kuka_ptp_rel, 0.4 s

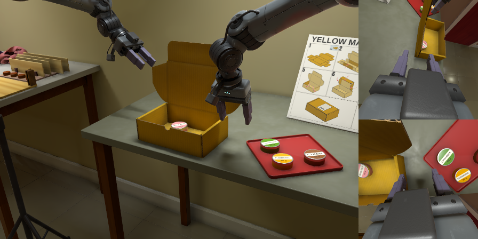R joints 50 50 -99 114 -42 -54 133, 352 -204 107, 33 -1 -94, -1 -100 1, 66. L joints 50 45 -70 73 -62 32 17, 468 169 203, -14 -81 -57, -99 11 9, 48. Torso joints 608. Base. Camera -557 -537 532, 79 45 -41, 48 -88 -5

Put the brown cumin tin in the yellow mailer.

R: PTP_REL {A1 0.32, A2 13.30, A3 -4.94, A4 -1.54, A5 16.07, A6 10.12, A7 -17.09}
R: GRIP(69.3)
L: PTP_REL {A1 0.02, A2 0.07, A3 0.07, A4 0.15, A5 -0.03, A6 -0.03, A7 0.10}
SET_torso({t1 -0.8})
